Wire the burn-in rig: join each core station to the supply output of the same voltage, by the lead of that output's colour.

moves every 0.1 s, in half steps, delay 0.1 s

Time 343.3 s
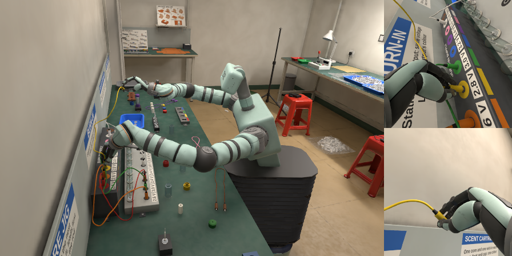C526 R420600548410535474456421542007t511526605i520545605m504545605e496622617 L419650465460590482557509419003t510468604i520452606m504452605e518627438

L501504490525502497500
L490504497513500477500
L487504504496500469500
L495504509480500481500
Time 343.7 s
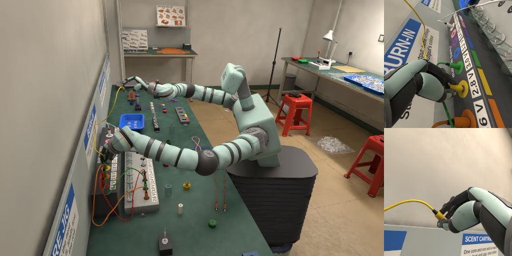C526 R420599548410535474456421542007t511526605i520545605m504545605e496622617 L418650465471595491558510419003t510468604i520452606m504452605e513627443

L503504510474500501500
L510506503485500520500
L512506498502502531500
L509506493518502518500
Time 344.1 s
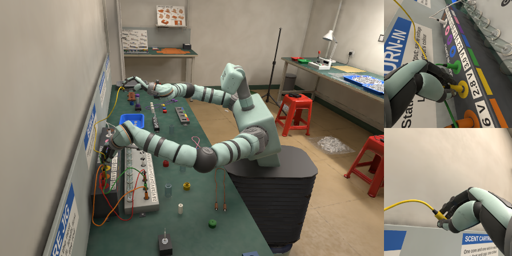C526 R420599548410535474456421542007t511526605i520545605m504545605e496622617 L419650465460590482557509418003t510468604i520452606m504452605e517627439

L501504490524500501500
L496504498509500489500
L495504505490500487500e474488527
L497504506487500490500
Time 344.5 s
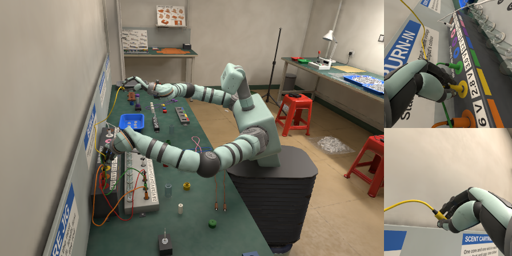C526 R420599548410535474456421542007t511526605i520545605m504545605e496622617 L418650465464592488557512419003t510468604i520452606m504452605e516627440

hold
Rt501518494i497491496
hold
L500504500
L502502502
